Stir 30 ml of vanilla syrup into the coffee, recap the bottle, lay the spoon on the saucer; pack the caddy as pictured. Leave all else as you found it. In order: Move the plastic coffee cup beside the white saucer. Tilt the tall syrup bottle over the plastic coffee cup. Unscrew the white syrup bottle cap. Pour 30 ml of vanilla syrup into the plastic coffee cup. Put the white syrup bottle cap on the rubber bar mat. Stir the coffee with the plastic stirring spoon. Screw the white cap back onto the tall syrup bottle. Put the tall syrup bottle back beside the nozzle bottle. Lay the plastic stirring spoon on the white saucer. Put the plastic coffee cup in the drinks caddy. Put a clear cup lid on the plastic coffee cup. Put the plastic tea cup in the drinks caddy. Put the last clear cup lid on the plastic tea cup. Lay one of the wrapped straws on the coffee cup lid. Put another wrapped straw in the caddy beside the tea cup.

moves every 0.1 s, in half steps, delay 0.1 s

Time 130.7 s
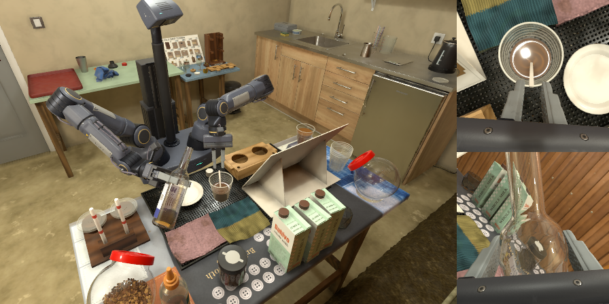C535 R461646414589500455468429437074e351599468 L487663456503591459400500492020e534611541

hold
hold
hold
hold
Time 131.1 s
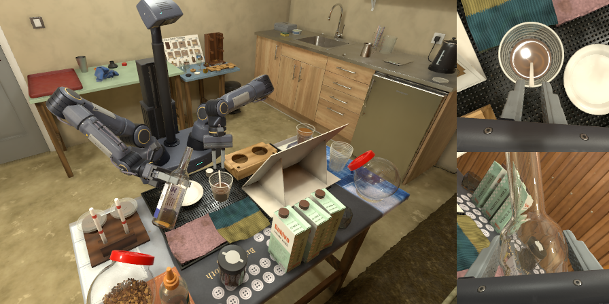C535 R461646414589500455468429437074e351599468 L487663456503591459400500492020e534612541

hold
hold
L501504502500494500500
L503512501500492500500
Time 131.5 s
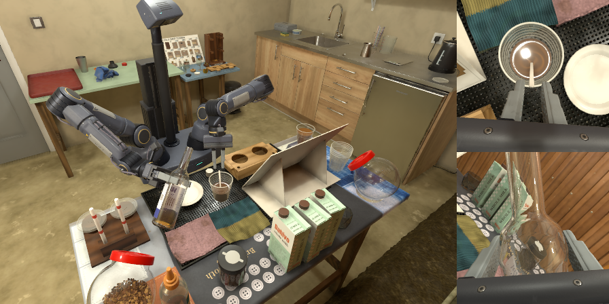C535 R461646414589500455468429437074e351599468 L488664456504591459401500490020e534611540

L501518502500494500500
L499520503500496500500
L499512503
hold
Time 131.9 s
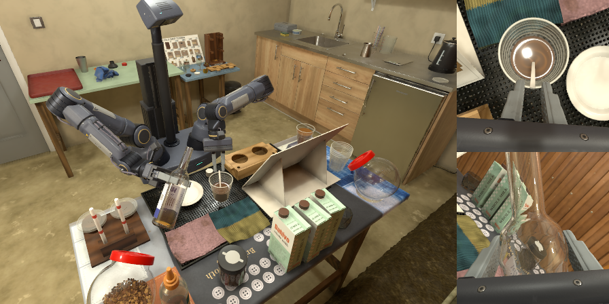C535 R461646414589500455468429437074e351599468 L488667455506591460401500487020e534612540

hold
hold
hold
hold
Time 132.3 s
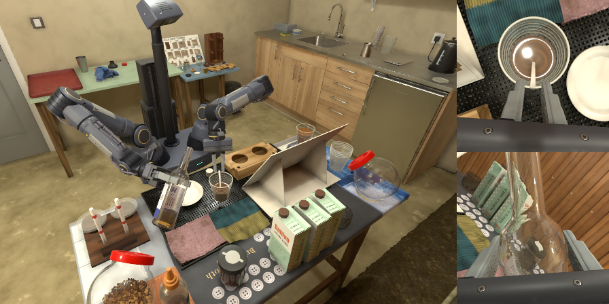C535 R461646414589500455468429437074e351599468 L488667455506591460401500487020e534612540

L501500504
L501502504
hold
L499502503
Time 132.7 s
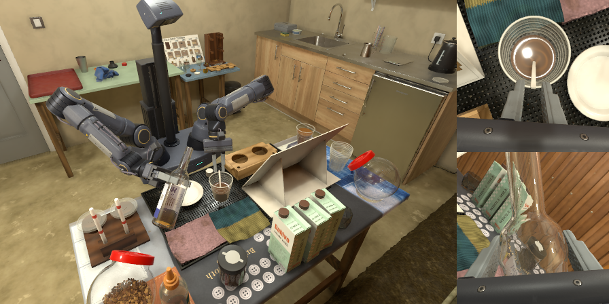C535 R461646414589500455468429437074e351599468 L488668456506591460401500487020e534612540

hold
hold
L501500502
L501502502
